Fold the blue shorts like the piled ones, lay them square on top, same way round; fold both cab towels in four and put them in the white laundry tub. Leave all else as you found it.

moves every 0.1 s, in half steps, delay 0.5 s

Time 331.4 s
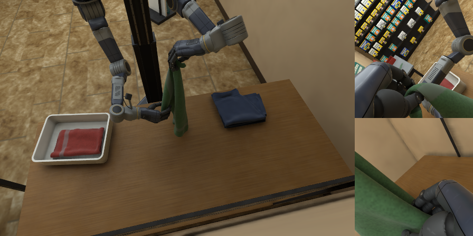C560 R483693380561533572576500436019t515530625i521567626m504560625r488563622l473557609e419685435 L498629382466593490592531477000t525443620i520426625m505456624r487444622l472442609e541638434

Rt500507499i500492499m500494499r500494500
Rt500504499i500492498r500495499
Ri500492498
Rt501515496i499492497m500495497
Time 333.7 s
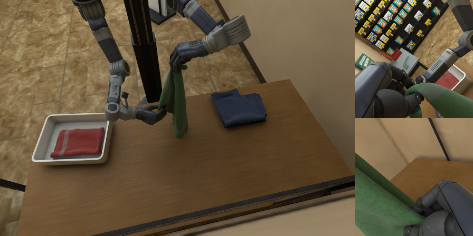C560 R478692375564539566572500430000t515536625i523553626m503551627r488547621l473549609e417686435 L500629379466593487594532486000t525443620i520426625m505455624r487444622l472442609e545637436

R478480476487514509500 L511498483500480504500
R480482478487514509500m502489494 L511500485500480502500
R480482478487512507500 L511500485502480502500
R480480476487512507500 L511498483502480502500
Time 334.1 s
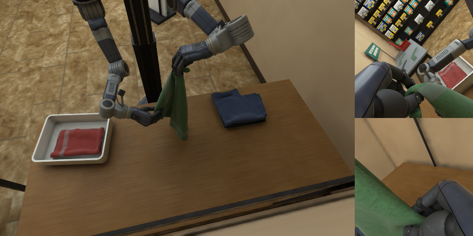C560 R475690371567545559566499425000t515536625i523553626m503551627r488547621l473549609e416686435 L502629375466593484594533496000t525443620i520426625m505455624r487444622l472442609e546638438

R478480476487514509500 L511500483500480502500
R480480476489514509500 L509500483500480504500
R482476476489512509500 L509500483502480504500
R486472477487512511500 L511498483500478502500
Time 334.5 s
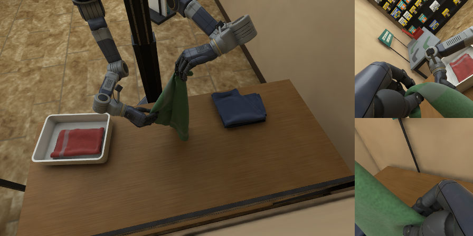C560 R470686364569556545557495418000t515537625i523553626m504551627r488547621l473549609e416686434 L505629370467592479592536513000t525443620i520426625m505455625r487444622l472442609e548639439

R486472477487514513500 L511498483500478502500
R486470479487514513500 L511500483500478502500
R486468479487512511500 L511500483500478502500
R486470477487512511500 L511500483500478502500
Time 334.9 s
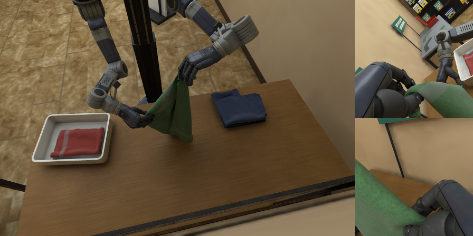C560 R466682357569565533549492413000t515537625i523553626m505552627r488547621l473549609e415685433 L508630366468592475588538528000t525443620i521426625m505455625r487444622l472442609e549641441

R486470475487514511500 L509500483500478502500
R486470477487514511500 L509500483500478502500
R486470479489512513500 L511498483500478502500
R488470479489512513500t503529487 L511498483500480502500
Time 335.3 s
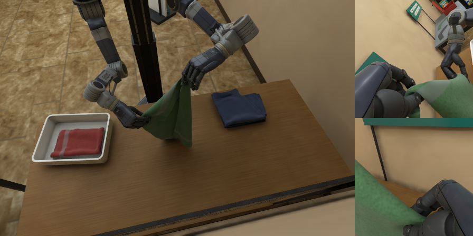C560 R463676351565574519542487410000t515537625i523553626m505552627r488547621l473549609e415684431 L511630361472591471582539543000t525443620i521426625m505454625r487444622l472442609e550642442

R492474481489510509500 L509500485500484502500
R495478486493508507500 L507500489500488502500
R497478488495508510500 L505498490500490502500
R497478490495508510500 L505498492500490500500
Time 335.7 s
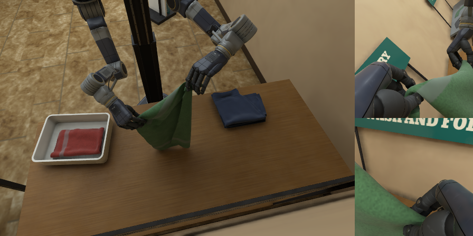C560 R460670345559581506534482408000t515537625i523553626m505552627r488547621l473549609e416681428 L514630356475591466572540556000t524443620i521426625m505454625r487444622l472442609e550644444

R497478490493508507500 L505498492500488500500
R497478490493508507500 L505498490498490502500
R497478490495508508500 L505500490498490502500
R495478488495508510500 L505500490500490500500
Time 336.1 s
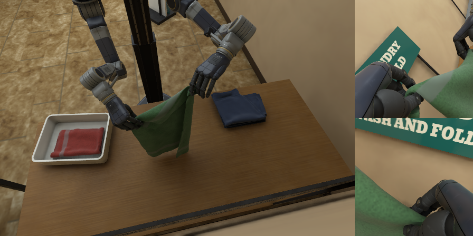C560 R458665340553585496528478407000t515538625i523553626m505552627r488547621l473549609e417678425 L517630352478591464565541564000t524443620i521426625m505454625r487444622l472442609e551644444

R495478488493508509500 L505498490500490500500
R495480490493508507500 L505498492500490502500
R496488496
L500498502
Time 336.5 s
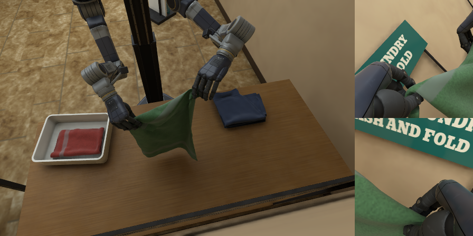C560 R458660336546588490524476406000t515538625i523553627m505552628r488547621l473549609e418676422 L519630349480590462559542569000t524443620i521426625m505454625r487444622l472442609e551644444

hold
hold
hold
hold
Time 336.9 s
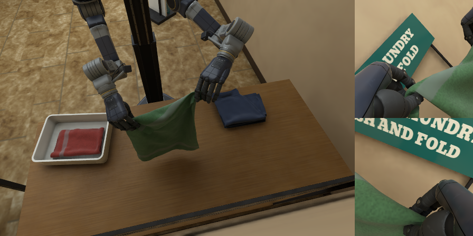C560 R457657333540590484520474406000t515538625i523553627m505553628r488547621l473549609e419673420 L520631347482590461554542573000t524443620i521426625m505454625r487444622l472442609e550644444

L496498504500498500500
L494496503
hold
hold
